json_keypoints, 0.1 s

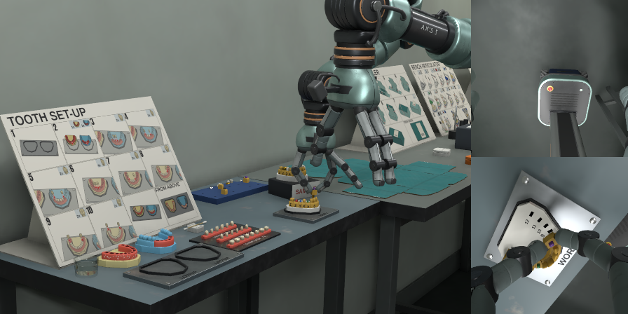R 211 -359 882, 0 0 -100, -81 59 0, 52, tips 0 -11 144, 12 13 145, -12 102 129. L 572 145 1061, 0 0 -100, 0 -100 0, 126, tips 0 75 145, 12 -74 147, -12 -74 147. Base. Camera 1363 995 1293, -56 -81 -19, -83 56 2
{"right": {"points": [210.5, -358.4, 1001.9, 240.1, -379.7, 882.1, 181.9, -337.4, 881.8], "thumb": [0.0, -11.4, 144.4], "index": [11.5, 13.3, 144.6], "middle": [-11.5, 102.0, 129.2]}, "left": {"points": [572.4, 144.6, 1180.6, 572.2, 71.7, 1060.5, 572.1, 217.8, 1060.7], "thumb": [0.0, 75.1, 145.4], "index": [11.5, -74.1, 146.5], "middle": [-11.5, -74.1, 146.5]}, "base": [0.0, 0.0, 0.000]}

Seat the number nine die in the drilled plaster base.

{"right": {"points": [210.9, -358.4, 990.9, 239.7, -379.1, 871.1, 183.1, -337.8, 870.8], "thumb": [0.0, -10.0, 143.8], "index": [11.5, 12.2, 143.4], "middle": [-11.5, 102.0, 129.3]}, "left": {"points": [572.5, 144.4, 1180.6, 572.4, 71.4, 1060.5, 572.3, 217.5, 1060.6]}, "base": [0.1, 0.0, 0.000]}
